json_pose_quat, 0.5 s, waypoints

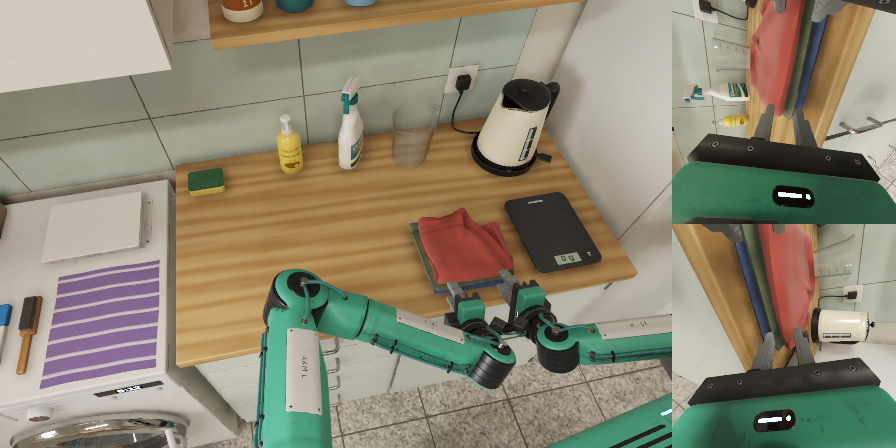R 521 -239 937, 90 2 -43, 43 0 90, 28. L 512 -117 938, 89 -4 -45, -45 1 -89, 28. Base. Camera 113 196 1871, 56 -8 -83, -17 -99 -2
{"right": {"position": [0.521, -0.239, 0.937], "rotation": [0.371, 0.594, 0.601, 0.384], "gripper": 0.028}, "left": {"position": [0.512, -0.117, 0.938], "rotation": [0.361, -0.592, 0.614, -0.379], "gripper": 0.028}, "base": [0.000, 0.000, 0.000]}

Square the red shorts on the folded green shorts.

{"right": {"position": [0.516, -0.270, 1.022], "rotation": [0.193, 0.668, 0.687, 0.210]}, "left": {"position": [0.497, -0.100, 1.021], "rotation": [0.199, -0.681, 0.675, -0.203]}}
